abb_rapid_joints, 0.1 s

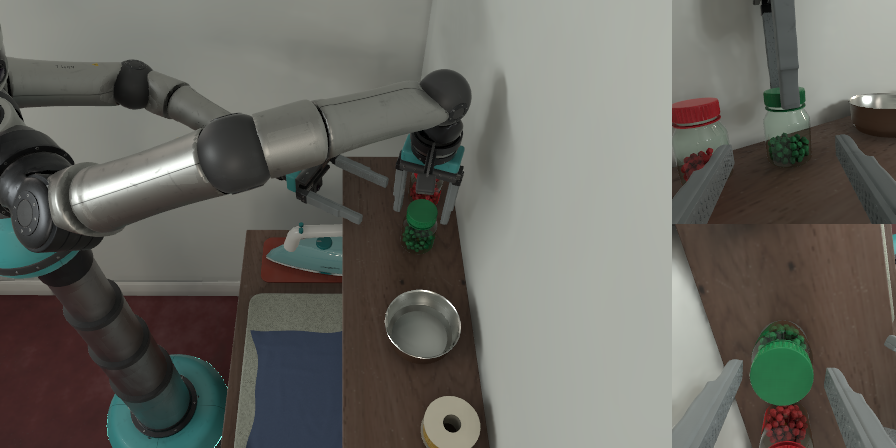R joints -43 137 12 54 -40 82 138, 438 -470 86, -1 0 -100, -43 90 0, 64. L joints 68 -10 -90 68 -72 -6 -39, 415 -377 53, 25 -97 0, -97 -25 1, 80. Torso joints 540. Camera -50 -774 815, 41 42 -81, 71 -70 0
T_ROB_R: MoveAbsJ [-42.7,136.5,12.0,54.2,-40.3,82.1,137.9], vmax, fine, tool0;
T_ROB_R: g_MoveTo 64.3;
T_ROB_L: MoveAbsJ [67.8,-10.1,-90.3,68.1,-72.3,-6.2,-38.7], vmax, fine, tool0;
T_ROB_L: g_MoveTo 80.0;
Set_torso [539.8];

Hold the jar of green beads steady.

T_ROB_R: MoveAbsJ [-42.7,136.5,11.9,54.4,-40.3,82.0,138.0], vmax, fine, tool0;
